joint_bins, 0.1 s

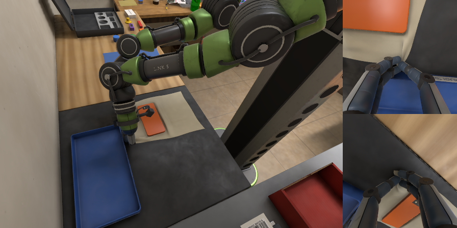R joints -7 13 68 32 -54 125, 573 -118 17, -1 -1 -100, -65 -76 2, 0, tips 0 -8 145, 12 4 147, -12 4 147. L joints -27 37 29 -33 -89 -52, 573 39 17, 0 -2 -100, -8 100 -2, 0, tips 0 5 146, 12 -6 147, -12 -2 147. Torso joints 749. Base. Camera 585 368 558, -27 -57 -77, -95 30 11

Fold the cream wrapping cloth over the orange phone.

128 127 131 129 125 126 0 128 128 128 128 128 128 128 128 128 128 123 140 127 124 123 0 128 127 128 128 128 128 128 128 128 128 128 128 128
